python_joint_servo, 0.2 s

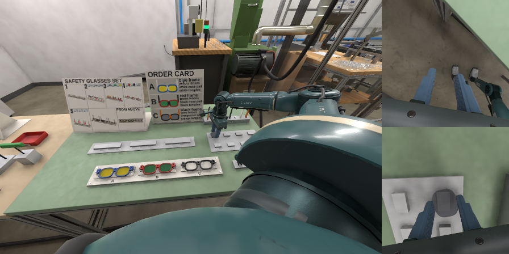R joints 51 81 -69 95 -97 72 -52, 394 -475 30, 2 2 -100, 92 -40 1, 37. L joints 94 62 -100 100 -89 83 -147, 461 324 131, 0 0 -100, -9 -100 0, 32. Torso joints 470. Base. Head -40 42. Camera 94 -53 525, 57 -47 -67, -64 -77 0
right.servo_j([0.894, 1.406, -1.207, 1.658, -1.690, 1.256, -0.912])
right.gripper.move(0.037)
left.servo_j([1.641, 1.081, -1.742, 1.748, -1.557, 1.451, -2.566])
left.gripper.move(0.032)
torso.move(0.470)
base.move(0.000, 0.000, 0.000)
head.move(-0.691, 0.734)

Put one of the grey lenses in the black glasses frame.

right.servo_j([0.900, 1.410, -1.203, 1.664, -1.687, 1.265, -0.912])
right.gripper.move(0.030)
